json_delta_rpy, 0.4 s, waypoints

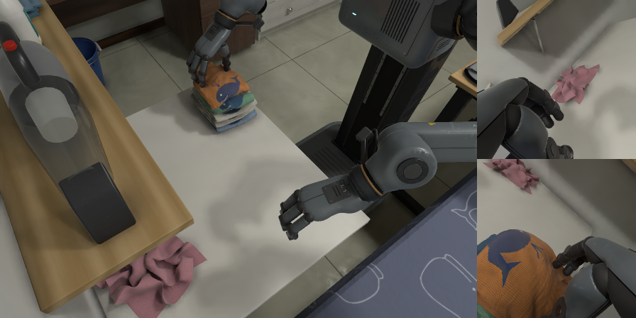R 495 -231 850, 1 1 -100, 100 8 1, 78, tips 17 0 125, 28 95 126, 6 95 125, -17 91 121. L 614 269 900, 18 -8 -98, -92 33 -20, 36, tips 17 -21 123, 26 -73 125, 6 -73 125, -15 -73 121. Base. Camera 876 425 1496, -33 -47 -82, -81 58 0

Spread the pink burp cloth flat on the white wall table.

{"right": {"position": {"x": 1.6, "y": 0.0, "z": 38.9}, "rotation": {"roll": 0.1, "pitch": -2.0, "yaw": 0.4}, "grip": 0.93, "thumb": {"thumb_x": 0.0, "thumb_y": -6.7, "thumb_z": -1.0}, "index": {"index_x": 0.0, "index_y": 3.6, "index_z": -0.5}, "middle": {"middle_x": 0.0, "middle_y": 4.5, "middle_z": 0.0}, "ring": {"ring_x": -1.0, "ring_y": 9.4, "ring_z": 0.0}}, "left": {"position": {"x": -0.2, "y": 0.1, "z": 0.1}, "thumb": {"thumb_x": 0.1, "thumb_y": 0.1, "thumb_z": 0.0}, "index": {"index_x": -0.1, "index_y": -0.1, "index_z": 0.0}, "middle": {"middle_x": 0.0, "middle_y": 0.1, "middle_z": 0.0}, "ring": {"ring_x": -0.2, "ring_y": -0.5, "ring_z": 0.0}}, "base": {"forward": 0.1, "left": 0.0, "turn_left": 0.0}}
